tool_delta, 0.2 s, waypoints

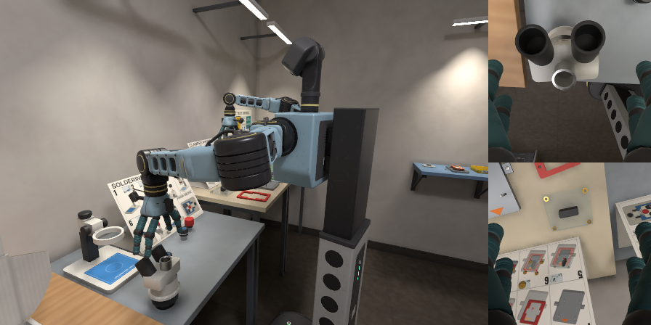R -75 182 1305, 0 100 0, -62 0 -78, 112, tips 19 -66 131, 19 66 131, -19 66 131, -19 -66 131. L -231 360 616, 0 100 1, 37 -1 93, 112, tips 19 66 131, 19 -66 131, -19 -66 131, -19 66 131. Base. Camera 559, 0 22 97, 100 -1 0

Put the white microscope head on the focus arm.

R500500500 L491493511501500492500i500500500m500501500r500500500 B500500500
